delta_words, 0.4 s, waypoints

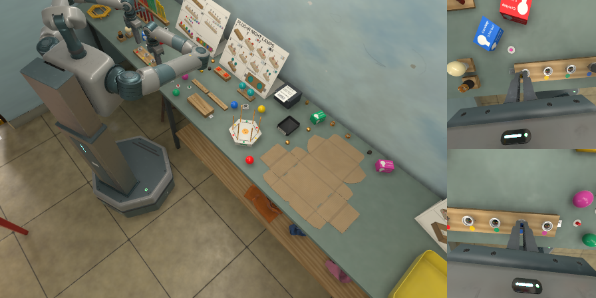R -398 1313 1423, 0 100 0, 60 0 -80, 8. L -550 1277 1606, 0 100 0, 70 0 -71, 8. Base. Camera 1364, 1 85 52, 100 -1 0

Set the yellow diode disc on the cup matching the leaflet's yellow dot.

R right 0 open 17 L right 0 close 8 B500500500
